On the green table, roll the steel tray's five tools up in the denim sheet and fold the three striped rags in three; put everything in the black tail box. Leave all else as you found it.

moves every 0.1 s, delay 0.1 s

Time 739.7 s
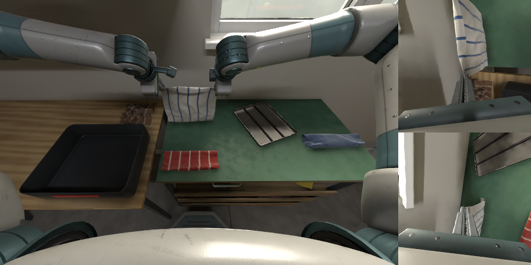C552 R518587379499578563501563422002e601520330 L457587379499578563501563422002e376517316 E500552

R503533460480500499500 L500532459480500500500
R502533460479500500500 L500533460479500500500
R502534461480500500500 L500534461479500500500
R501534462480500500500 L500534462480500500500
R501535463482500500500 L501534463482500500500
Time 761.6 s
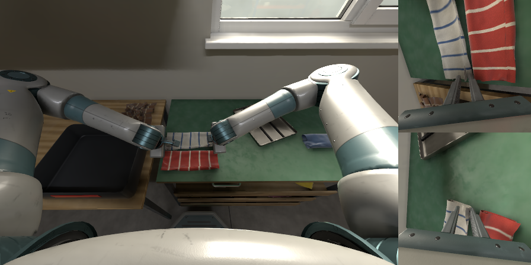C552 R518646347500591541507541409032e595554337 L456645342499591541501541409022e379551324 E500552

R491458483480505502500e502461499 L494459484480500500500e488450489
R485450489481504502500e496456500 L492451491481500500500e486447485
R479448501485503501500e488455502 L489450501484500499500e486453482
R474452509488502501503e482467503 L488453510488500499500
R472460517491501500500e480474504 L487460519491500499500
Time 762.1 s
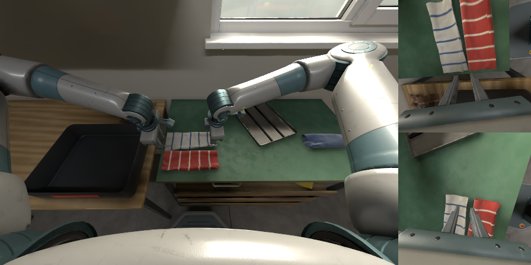C552 R512628345500598518502518402036e593538337 L452628339499598518501518402035e373532318 E500552

R473467522493500500500 L488467523493499500500
R477476522495500500500 L490475523495499500500
R482482518 L492482520496500500500
R489489512498500501500 L495489512
hold
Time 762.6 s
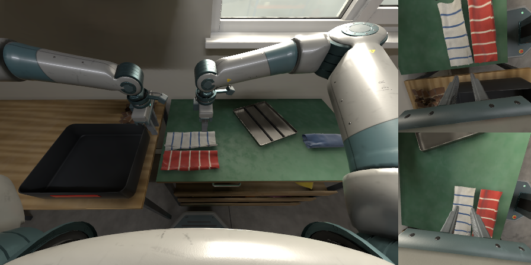C552 R503617352500599511501511401035e586532338 L448618348500599510501510401035e371526314 E500552

L500497501
hold
hold
B500501501
B498507511
B495517527
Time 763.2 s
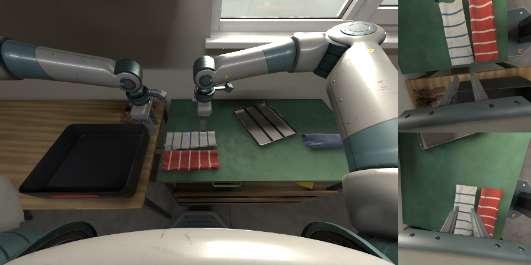C552 R502617353500599510501510401035e585532338 L447617349500599510501510401035e370526314 E500552

B492528543
B490536554
B489538558
B489534553
B492526541
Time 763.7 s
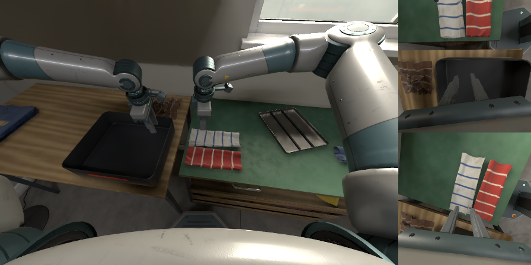C552 R502617353500599510501510401035e586532338 L447617348500599510501510401035e371526314 E500552

B496515524
hold
hold
hold
hold
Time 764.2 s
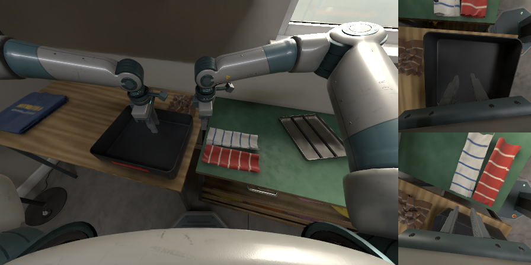C552 R503617353500599510501510401035e586533338 L448617349500599510501510401035e371526315 E500552

hold
hold
hold
hold
R499500507500501500500 L501499510500501500500
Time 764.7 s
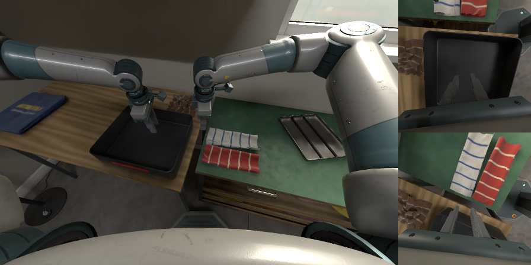C552 R502617353500599510501510401035e586532339 L447617349500599510501510401035e371526314 E500552

R495500516499502500500 L499500522499502500500
R491500529499504500500 L498501539499504500500
R489501538498505500500 L498501551498505500500
R488502544498506501500 L498501559498506501500e521507518
R488502546498507501500 L497501562498506501500e525507520
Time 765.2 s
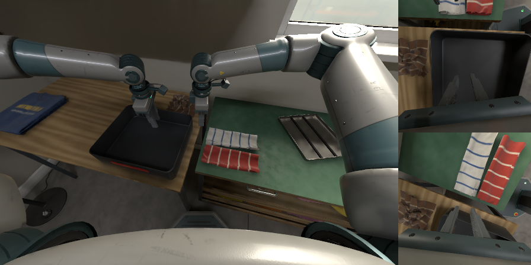C552 R499617363500600508497508400035e580535340 L447618362500600508497508400035e375528318 E500552

R488501546498507501500 L497501562499507501500e527508521
R487501546499507500500 L497501562499507500500e529512522
R487501546499506500500 L497500562499507500500e533512523
R487502546499506500500 L497501562499506500500
R487502546499506500500 L498501563499506501500
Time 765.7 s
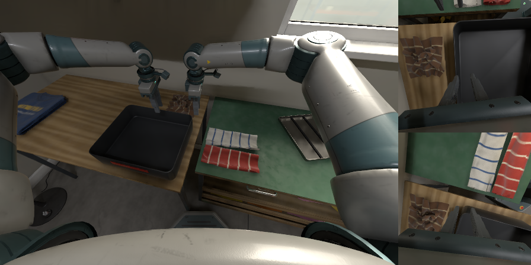C552 R494618382501600505487505401035e568539342 L445618387501600504487504401035e387532327 E500552

R488501546499506501500 L498501562499506501500
R489501542499506501500 L498501556499506501500
R490501537500506500500 L498501549500505500500
R492500528500504500500 L499500538500504500500e543515517
R494499521501503500500 L499499528
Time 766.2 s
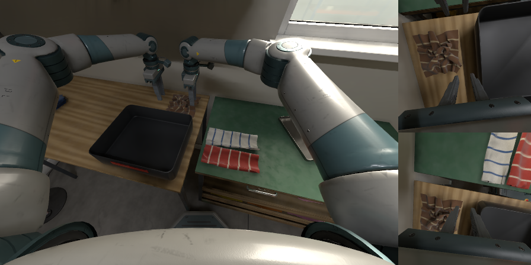C552 R489619398500600501480501402035e554543342 L444619409501600501480502402035e401538334 E500552

R497499512 L500499516501502501500
R499499505501501500500
hold
hold
hold
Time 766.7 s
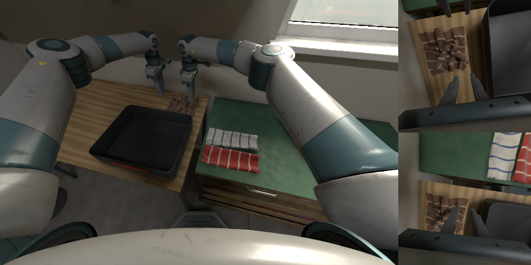C552 R487620404500600502477502403035e547544342 L443620417501600502477502403035e409540337 E500552

hold
R501501499 L501501499
R501508498e495511499 L501507499e507512502
R501517498e495521499 L501517499e507522502
R501526498e495530500 L501526499e507531502
R501531499e495534500 L501530499e506535502
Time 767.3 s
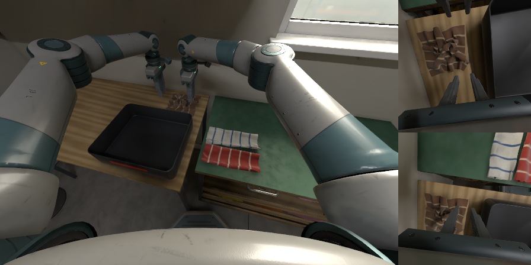C552 R487620404500600502477502403035e547543342 L443620417500600502477502403035e409539338 E500552

R501532499e495535500 L501531499e506535502
R501529498e495533500 L501528498e506533502
R501522498e495528500 L500521498e505528502
L501512498
hold
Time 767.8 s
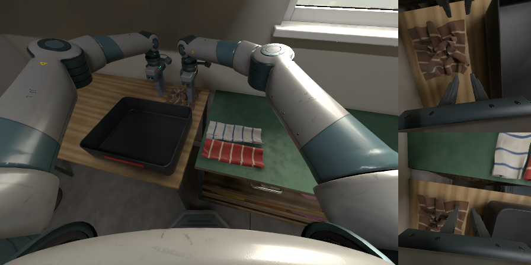C552 R487620404501600502477502403035e547544342 L443620417500600502477502403035e409540337 E500552

L501500498
hold
hold
hold
L501500499500501500496
R501502499 L501501499500504500500
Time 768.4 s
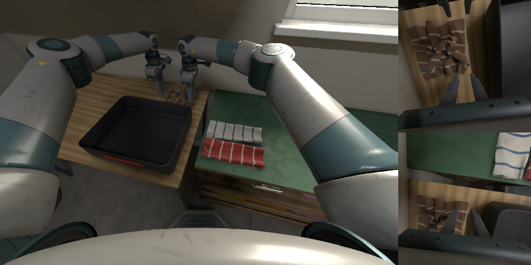C552 R487620404500600502477502403035e547544342 L443620417500600502477502403035e409540337 E500552

R501504499500501500500 L501504499500509500492
R501508499500502500500 L501508499500516501500
R501511499 L501511499499521501492
R500513499500502500500 L501513500499524501500
R500513499500502500500 L502514500499525500493
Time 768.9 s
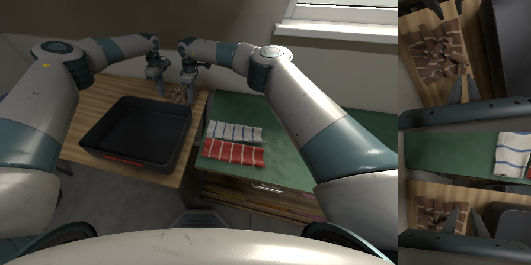C552 R487623404501600502475502403035e546547342 L443623417500600501459501409016e411544338 E500552

R500513498500503500500 L501513500500526500500
R501513498 L501514499500526500500
R501512498500503500500e495509500 L501512500500523501500e511510503
R501511499e495510498 L502510500500520501493
R501508499501502501500 L502508500500516501500
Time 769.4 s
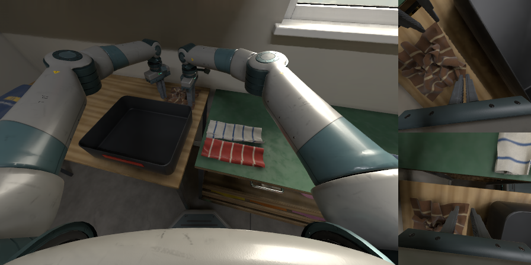C552 R487628404501600501472501404035e545549342 L444628418500600500432500426007e412547339 E500552

R501506499 L502506499500513500500
L501503499
hold
hold
hold
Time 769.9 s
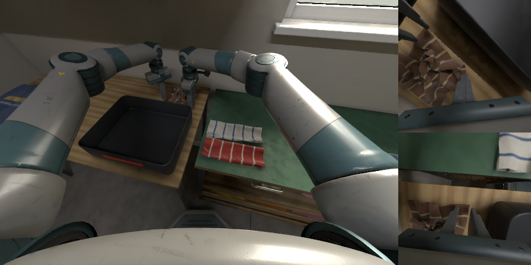C552 R486630404500600502471502404035e546550342 L444630418500600500421500439000e413548339 E500552

hold
hold
hold
L500498497
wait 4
R501503499 L501502498
R501506499 L501506498
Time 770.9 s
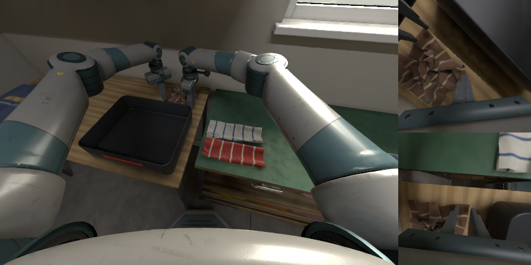C552 R486630404500600502471502404035e546550342 L444630418500600500421500439000e413548339 E500552

R501509498 L501509498
R501510498500500499500 L501510498
R502510498 L501509498
R501509499 L500509497500501500500
R502506499500501500500 L500506497
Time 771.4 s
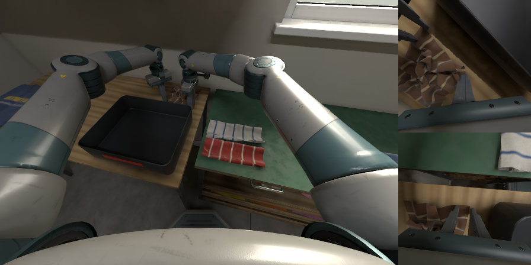C552 R486634404501600502471502404035e545552342 L444634418500600500421500439000e413551339 E500552

hold
hold
hold
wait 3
R501500498 L501500499
R501502498 L501502499
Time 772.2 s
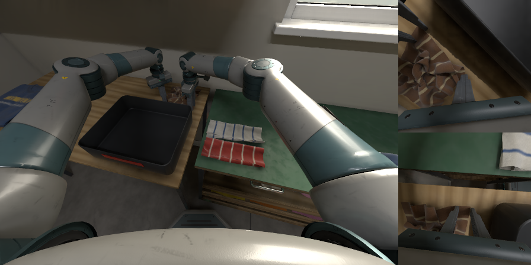C552 R487636404501600502470502405035e545554342 L444636417500600500421500439000e413552339 E500552

R501503499 L501503498
R501504499 L501503498
R501504499 L500504498
R501505499
R501504499 L501503499
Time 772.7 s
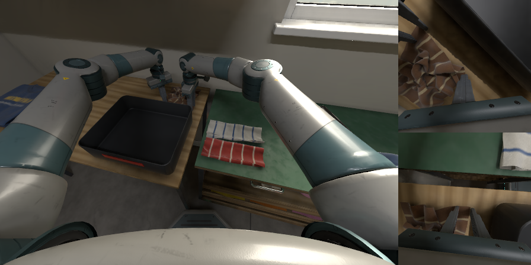C552 R487637405501600502470502405035e544554342 L444636418500600500421500439000e413552339 E500552

R501504499500500500495 L500503498500499500500
L499503497500495500500
R501503499499500500497 L497503495500491500500
L495503493499488501500
R501503499499500500496 L493503492499486501500
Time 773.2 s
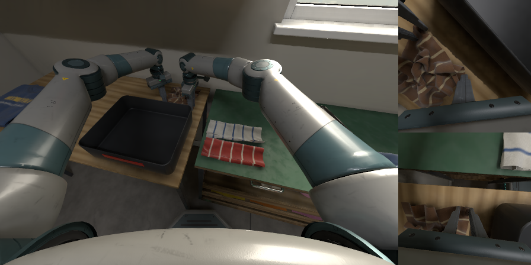C552 R487637405501600502470503405027e544554342 L443636418500600501424501435000e411552339 E500552

L493502492499486501500
R501504499500499500496 L492502492500485500500
L493503492500486500500
R501503499500500500496 L493503492500485500500
L493503492499485500500
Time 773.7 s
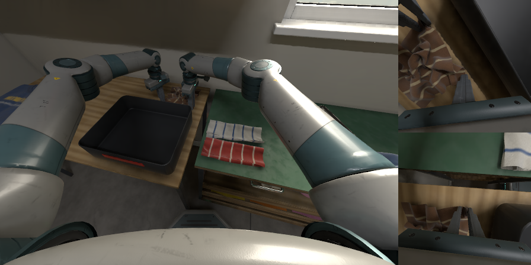C552 R487637405501600503470503405019e544554342 L441636415500600501437501422000e407552338 E500552

R501503499500500500496 L493503492499485500500
R501503500 L493503492499486501500
R501503500500500500494 L493503493500486501500
R501503499499500500494 L495503494
hold
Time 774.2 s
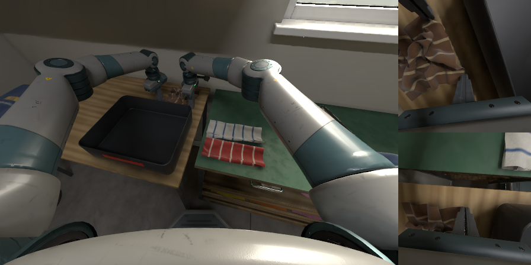C552 R487637406501600503470503405003e544554342 L439636413500600501454501411000e403551337 E500552

L498503497499498500500
R501504499
hold
R501503499
L500503498
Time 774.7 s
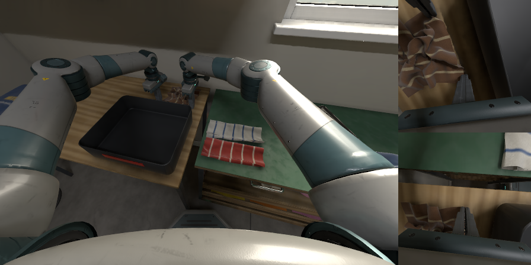C552 R487637406501600502470502405003e543555342 L438636412500600501458501409000e402551336 E500552

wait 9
L500504498
hold
L500503498
hold
hold
hold
hold
hold
hold
hold
hold
L500504498
hold
R501504499 L500503498
hold
R501503499
hold
hold
L500504498
hold
L500503498
hold
hold
hold
hold
hold
hold
hold
hold
R501504499 L500504498
hold
R501503499 L500503498
hold
hold
hold
L500499499
L499499498500499501510
L500498499500499501509
L501496500500499501517
L502496502501500500500
